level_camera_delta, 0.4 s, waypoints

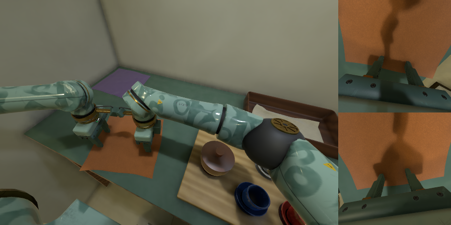R -72 430 251, 0 100 -1, 8 1 100, 54. L -253 430 272, 1 100 1, -10 1 -100, 54. Base. Head 22 47. Camera 449, 0 73 68, 100 0 0

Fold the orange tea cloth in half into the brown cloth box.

R500505500 L500504500 B500500500
